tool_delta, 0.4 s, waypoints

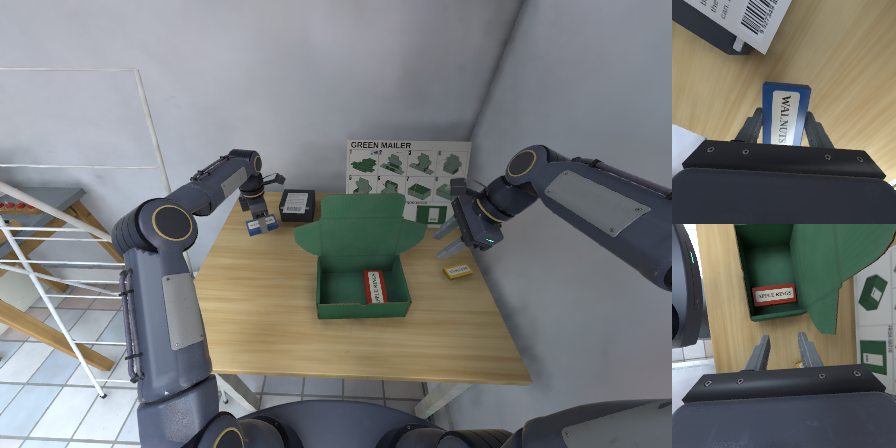R 236 409 367, -37 92 15, 4 -14 99, 40. L -244 553 588, 0 100 0, 42 0 -91, 57. Base. Camera 1431, 0 69 73, 100 0 0

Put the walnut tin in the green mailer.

R500500500 L482577458499499478490 B500500500
